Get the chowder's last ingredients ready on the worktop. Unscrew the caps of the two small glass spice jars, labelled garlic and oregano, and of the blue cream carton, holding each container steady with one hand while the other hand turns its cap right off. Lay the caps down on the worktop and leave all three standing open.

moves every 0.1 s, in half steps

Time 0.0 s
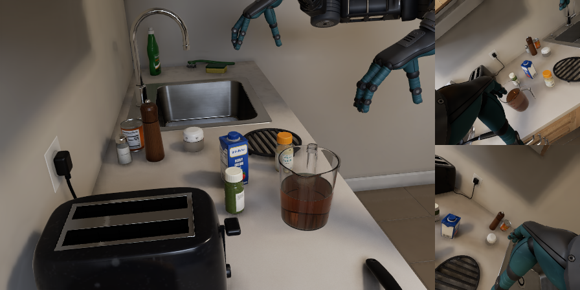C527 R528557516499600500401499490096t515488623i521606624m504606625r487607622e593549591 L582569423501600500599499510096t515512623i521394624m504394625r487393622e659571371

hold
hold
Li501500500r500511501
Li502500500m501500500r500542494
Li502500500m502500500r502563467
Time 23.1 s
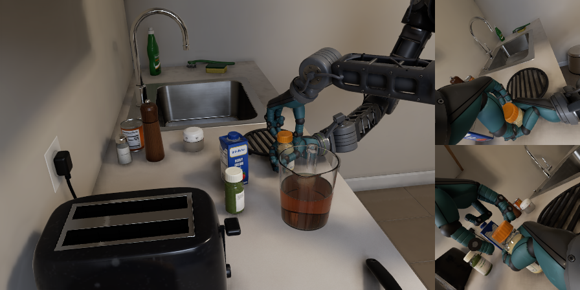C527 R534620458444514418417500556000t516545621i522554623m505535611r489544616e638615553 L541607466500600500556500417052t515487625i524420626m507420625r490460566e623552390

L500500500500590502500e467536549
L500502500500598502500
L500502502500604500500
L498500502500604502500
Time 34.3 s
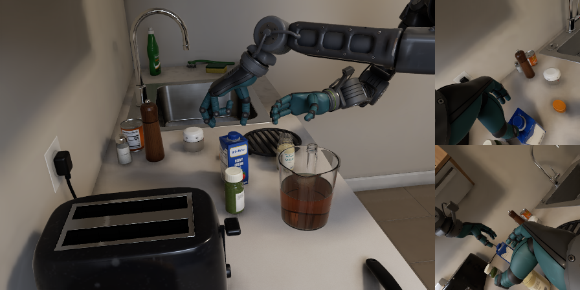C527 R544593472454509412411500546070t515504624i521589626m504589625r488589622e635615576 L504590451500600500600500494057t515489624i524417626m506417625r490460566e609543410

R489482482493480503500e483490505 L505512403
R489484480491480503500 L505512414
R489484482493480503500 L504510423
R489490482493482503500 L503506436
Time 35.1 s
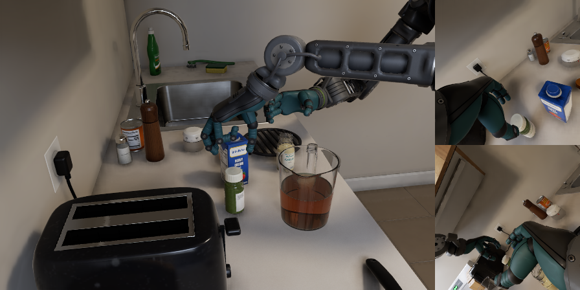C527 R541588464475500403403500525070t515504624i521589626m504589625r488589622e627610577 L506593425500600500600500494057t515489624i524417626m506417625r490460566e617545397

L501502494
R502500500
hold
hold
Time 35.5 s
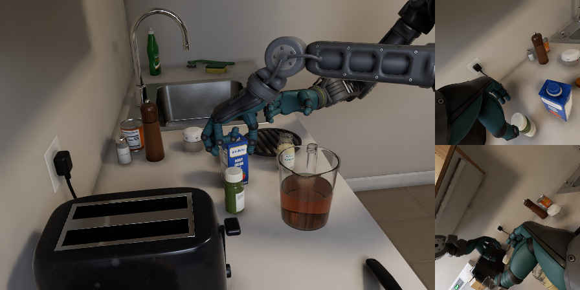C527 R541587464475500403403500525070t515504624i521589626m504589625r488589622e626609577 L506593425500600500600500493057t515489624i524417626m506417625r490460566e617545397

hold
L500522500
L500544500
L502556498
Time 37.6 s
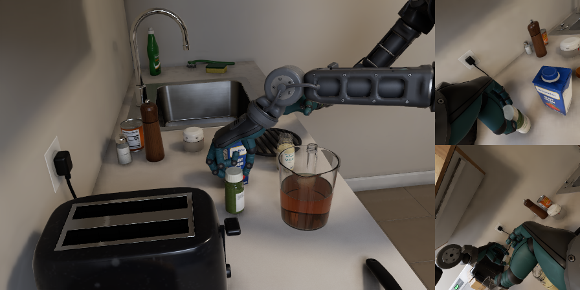C527 R541587464475500403403500525070t515504624i521589626m504589625r488589622e626609577 L506607425500600500600500493034t515480625i524432626m506429626r490460566e617551397

Lt500496499i500503499m500502499
Lt501488497i499505498m500506498r500499498
Lt502482497i499506498m500508498r500500497
Lt501487497i499506498m500506498r500500497
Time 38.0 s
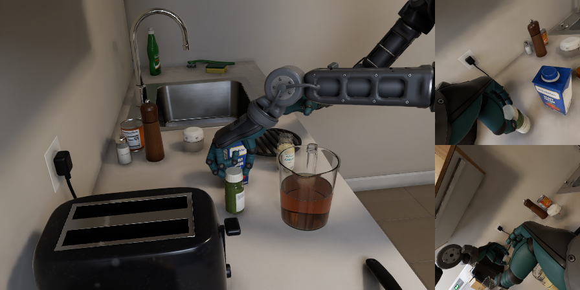C527 R541587464475500403403500525070t515504624i521589626m504589625r488589622e626609577 L506607425500600500600500493032t515478624i524433626m506430625r490460563e617551397

Lt501486497i499507498m500507498r500500497
Lt501486497i499508498m500508498r500500497
Lt501485497r500500497
Lr500499497
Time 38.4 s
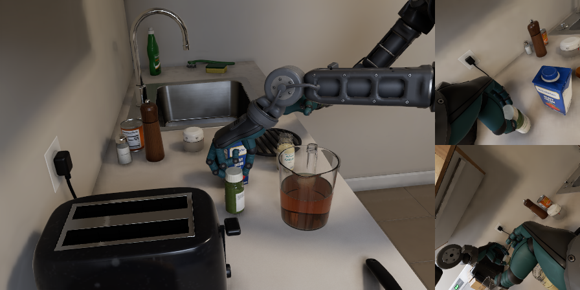C527 R541587464475500403403500525070t515504624i521589626m504589625r488589622e626609577 L506607425500600500600500493031t515478624i524433625m506430625r490460560e617551397

Lt501484497r500499497
Lt501488498i499506499m500506498
Lt500496499i500502499m500502499r500501501
Lt500501500i500499500m500499500r500501502
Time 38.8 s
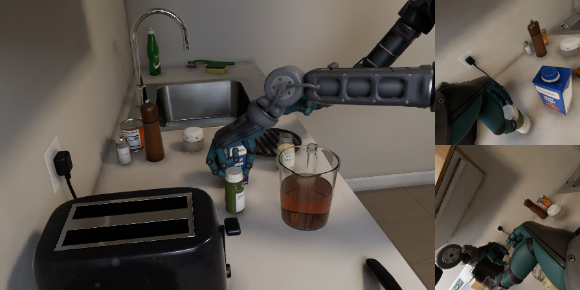C527 R541587464475500403403500525070t515504624i521589626m504589625r488589622e626609577 L506607425500600500600500493032t515479624i524433626m506430625r490459558e617551397

L500500500500498500500t500503500i500497500m500497500
Lt500505500i500495500m500495500
L503500496500498500500t500505500i500491500m500495500r500500503
L503500494500498500500t500502500i499493500r500500505
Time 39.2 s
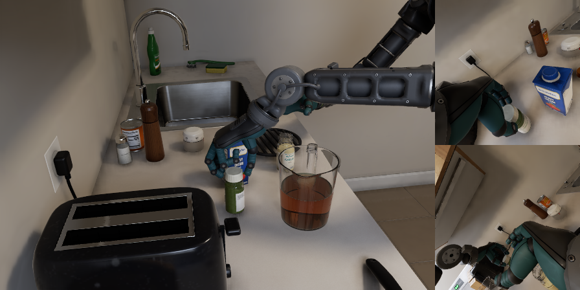C527 R541587464475500403403500525070t515504624i521589626m504589625r488589622e626609577 L506607425500600500600500494042t515483624i524427626m506425625r490460560e617551397

Lt500499500i499497500m500499500r500500505
hold
Lr500500502
hold
Lt500495500i500505500m500505500
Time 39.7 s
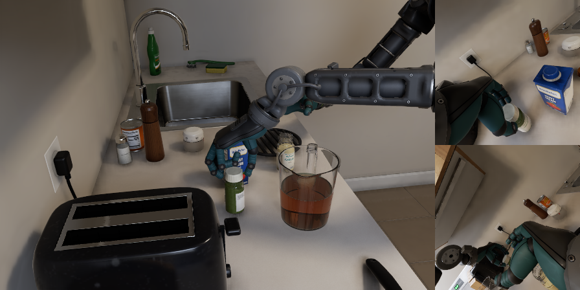C527 R541587464475500403403500525070t515504624i521589626m504589625r488589622e626609577 L506607424500600500600500495043t515482624i523424626m506424625r490460566e617551397

hold
Lt500495500i500505500m500505500
Lt500496500i500506500m500505500
Lt500501500i500501500m500502500
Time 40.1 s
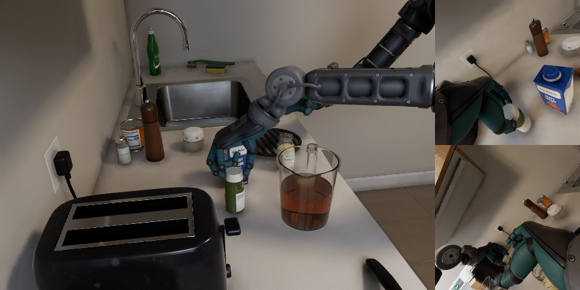C527 R541587464475500403403500525070t515504624i521589626m504589625r488589622e626609577 L506607424500600500600500495034t515478625i524429626m506429626r490460566e617551397

Lt501493499i500503499m500503499r500500499
Lt501484496i499506498m500506497r500500497
Lt502478495i499509498m500508497
Lt502481495i499509498r500500497
Lt502480495i499511498m499510497r500500497
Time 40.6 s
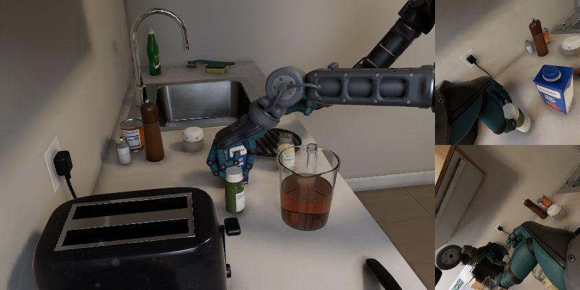C527 R541587464475500403403500525070t515504624i521589626m504589625r488589622e626609577 L506607424500600500600500495031t515476624i524430625m506430625r490460563e617551397

Lt501481495
Lr500500497
hold
L500494500500502500500r500499497
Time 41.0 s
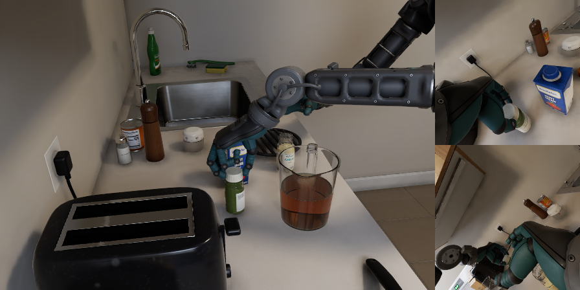C527 R541587464475500403403500525070t515504624i521589626m504589625r488589622e626609577 L506607424500600500600500495031t515476624i524430626m506430625r490460559e617551397

L506468503500516500500
L511438506500532502500
L520420514500542502500r500499499e509474481
L527420521500546500500e511474484
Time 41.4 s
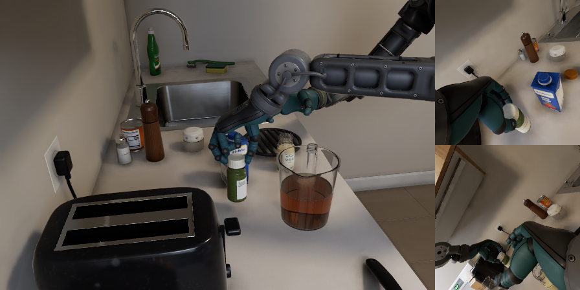C527 R541587464475500403403500525070t515504624i521589626m504589625r488589622e626609577 L509597425500600500597500477031t515476624i524430626m506430625r490459557e619548394

L532436526500550500500e508482487
L532456524500552500500r500499499e505494493
L532470524500554500500e502502498
L532474524500556500500e497500504
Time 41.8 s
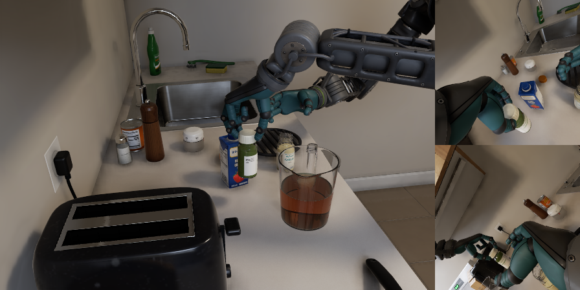C527 R541587464475500403403500525070t515504624i521589626m504589625r488589622e626609577 L515587431500600500583500444031t515476624i524430626m506430625r490457556e620546392

L535476529500558500500e497498506
L541476534500556500500
L543478534500556500500
L545476534500556500500
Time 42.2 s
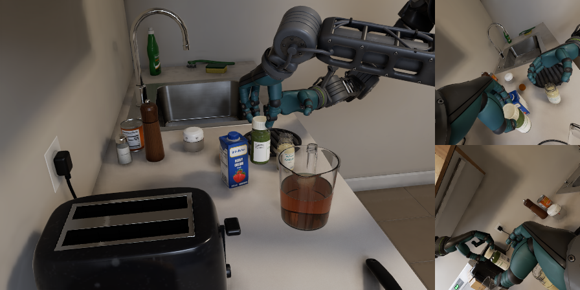C527 R541587464475500403403500525070t515504624i521589626m504589625r488589622e626609577 L523582437499600500554500416031t515476624i524430626m506430625r490457556e619546393

L545478534500556500500
L543476534500556500500
L541478532500554500500
L539478531500550500500
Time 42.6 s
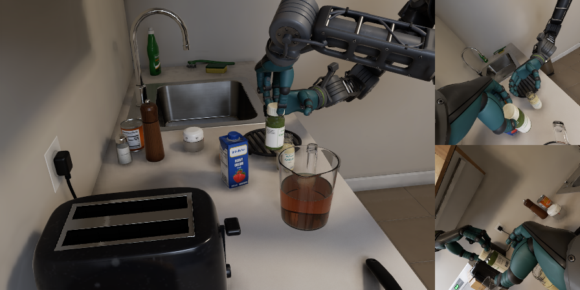C527 R541587464475500403403500525070t515504624i521589626m504589625r488589622e626609577 L532577444499600501517501402031t515476624i524430626m506430625r490457556e617546396

L534482524498542500500e489486514
L527486521498534500500
L514490511500520498500
hold
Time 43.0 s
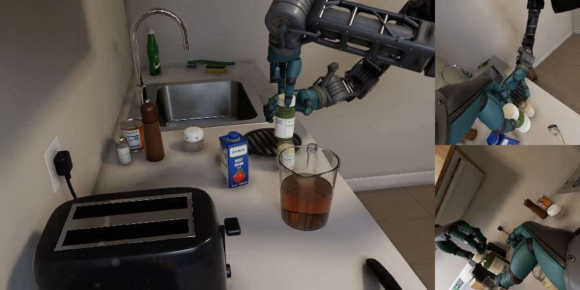C527 R541587464475500403403500525070t515504624i521589626m504589625r488589622e626609577 L537575448500600500493500400031t515476624i524430626m506430625r490457556e615544399

hold
hold
hold
hold
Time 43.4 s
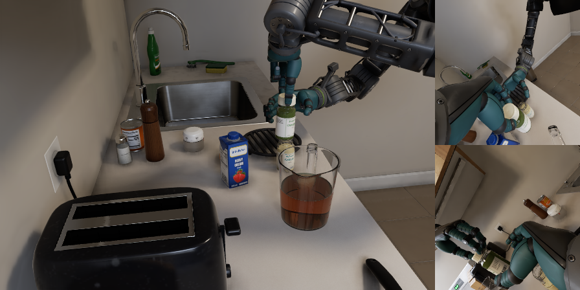C527 R541587464475500403403500525070t515504624i521589626m504589625r488589622e626609577 L537574448500600501493501400031t515476624i524430626m506430625r490457556e615544399

R490500468500498502500
R477500437 L500500500
R472498416e478490417
R474498420e482486420
